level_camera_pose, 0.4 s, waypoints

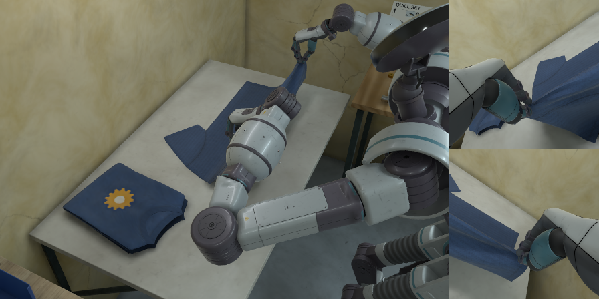R 313 985 1705, -11 99 6, -89 -12 45, 0, tips 20 49 153, 30 58 154, 6 63 153. L 45 985 1167, -11 99 6, 88 12 -45, 0, tips 22 -42 154, 31 -62 155, 5 -62 154. Base. Camera 1989, -1 66 75, 100 1 0
R578746676489599506411488545000t500500500i500500500m500500500 L511746542489599506588512455000t500500500i500500500m500500500 B500500500

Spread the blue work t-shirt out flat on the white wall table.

R578734676493600503411492545000t505530487i498483492m501491496 L511734542493600503589508455000t502467487i497522490m501509495
